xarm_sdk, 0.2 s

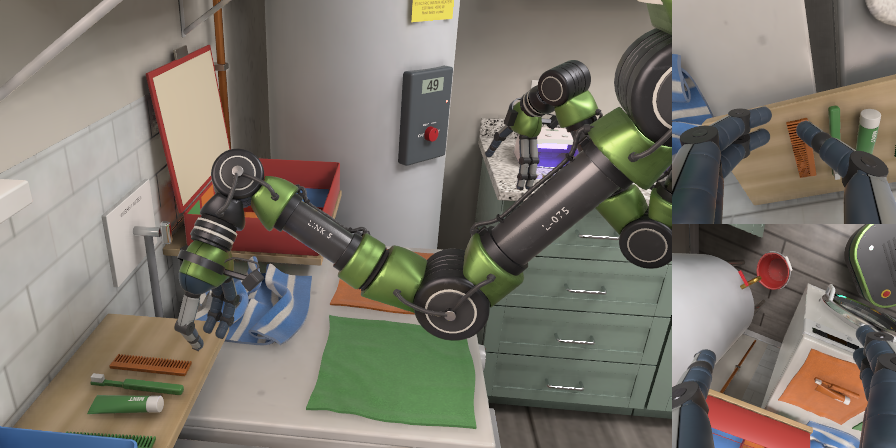R 483 -214 193, 21 1 -98, -87 47 -18, 126, tips 0 -75 146, 12 74 147, -12 74 147. L 544 564 112, 7 6 -100, -30 95 4, 24, tips 0 21 145, 12 -20 146, -12 -20 146. Base. Camera -85 963 628, 62 -67 -42, -73 -68 1
right.set_servo_cartesian([482.9, -213.6, 193.0, -169.6, 6.2, -117.2])
right.set_gripper_position(850)
right.move_thumb(0.0, -74.9, 145.6)
right.move_index(11.5, 73.7, 146.7)
right.move_middle(-11.5, 73.7, 146.7)
left.set_servo_cartesian([544.2, 563.7, 111.6, 177.9, 4.8, -162.9])
left.set_gripper_position(158)
left.move_thumb(0.0, 20.5, 145.3)
left.move_index(11.5, -19.9, 146.4)
left.move_middle(-11.5, -20.2, 146.2)
base.move(0.0, 0.0, 0.0)

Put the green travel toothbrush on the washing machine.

right.move_index(11.5, 73.6, 146.8)
right.move_middle(-11.5, 73.6, 146.8)
left.set_servo_cartesian([551.5, 605.9, 110.3, 178.9, 3.5, -154.8])
left.set_gripper_position(159)
left.move_thumb(0.0, 20.5, 145.4)
left.move_index(11.5, -19.8, 146.4)
left.move_middle(-11.5, -20.1, 146.3)
base.move(0.1, 0.1, 0.0)
